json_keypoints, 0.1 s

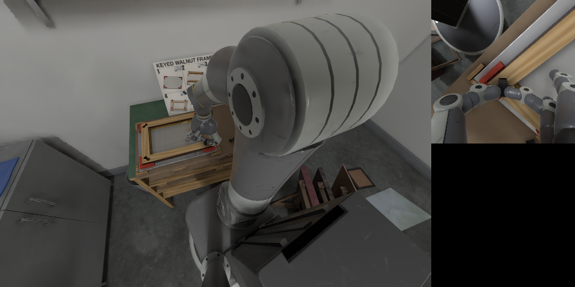R 399 -41 69, 0 0 -100, 84 55 0, 5, tips 0 -16 158, 30 95 176, 0 12 160, -30 95 177. Base. Head -29 56. Camera 17 122 663, 48 -28 -83, -49 -87 0
{"arm": {"points": [398.6, -40.6, 189.5, 388.1, -47.9, 69.5, 409.2, -34.0, 69.4], "thumb": [0.0, -16.5, 158.1], "index": [30.3, 94.8, 176.5], "middle": [0.0, 12.1, 160.1], "ring": [-30.3, 94.7, 176.6]}, "base": [0.0, 0.0, 0.000], "head": [-0.511, 0.971]}

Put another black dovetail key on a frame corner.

{"arm": {"points": [399.3, -41.3, 185.9, 390.9, -47.1, 65.9, 407.7, -36.2, 65.9], "thumb": [0.0, -13.2, 155.6], "index": [30.3, 94.4, 176.6], "middle": [0.0, 6.5, 156.7], "ring": [-30.3, 94.3, 176.7]}, "head": [-0.510, 0.969]}
